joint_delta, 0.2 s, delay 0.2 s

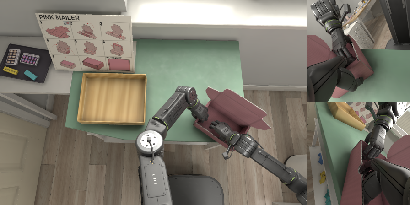R joints 19 29 -55 106 17 -59 26, 437 -39 796, 1 1 -100, 84 55 2, 55, tips 13 6 104, 17 73 105, 4 72 105, -11 74 102, -23 74 92. L joints 61 16 -86 51 110 -70 -98, 511 53 802, 0 0 -100, 50 86 0, 4, tips 14 -40 101, 19 -55 104, 3 -57 103, -10 -59 101, -23 -59 91. Torso joints 776. Base. Camera 282 252 1829, 28 1 -96, 2 -100 0

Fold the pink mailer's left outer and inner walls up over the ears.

R555517536624567354510499t500501500i500499500m500501501l499500499 L500502501504501502504496t503472482i498518493m500506498r500506499l500506499 B500500500
